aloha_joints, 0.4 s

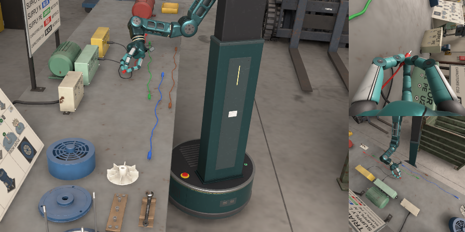R joints -83 24 77 42 -104 -11, -34 517 60, -63 61 -49, 27 76 59, 3, tips 0 -14 152, 2 1 148, -11 7 152. Torso joints 713. Base. Camera -1762 945 815, 81 -32 -49, -34 -94 5
[-1.456, 0.416, 1.350, 0.729, -1.817, -0.200, 0.02, 0.000, -0.014, 0.152, 0.002, 0.001, 0.148, -0.011, 0.007, 0.152, 0.713, 0.000, 0.000, 0.000]

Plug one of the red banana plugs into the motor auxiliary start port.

[-1.516, 0.380, 1.454, 0.713, -1.710, 0.152, 0.00, 0.000, -0.006, 0.149, 0.001, 0.000, 0.147, 0.000, 0.000, 0.146, 0.713, 0.000, 0.000, 0.000]
